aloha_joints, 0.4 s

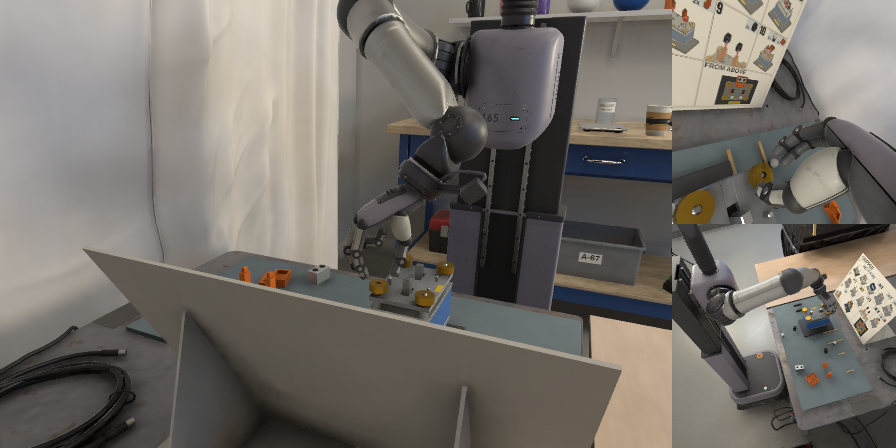R joints 112 11 45 88 85 76 -46, 544 -77 892, 1 0 -100, 50 -87 1, 28, tips 12 19 105, 20 59 105, 5 59 105, -8 34 55. Torso joints 774. Base. Camera 1098 141 1146, -85 -43 -31, -45 89 0
[1.950, 0.196, 0.785, 1.543, 1.483, 1.328, -0.806, 0.35, 0.012, 0.019, 0.105, 0.020, 0.059, 0.105, 0.005, 0.059, 0.105, -0.008, 0.034, 0.055, 0.774, 0.000, 0.000, 0.000]

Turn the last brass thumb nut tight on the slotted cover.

[2.083, 0.443, 0.658, 1.849, 1.046, 0.764, -1.372, 0.35, 0.012, 0.018, 0.105, 0.020, 0.059, 0.105, 0.005, 0.059, 0.105, -0.008, 0.034, 0.056, 0.774, 0.000, 0.000, 0.000]
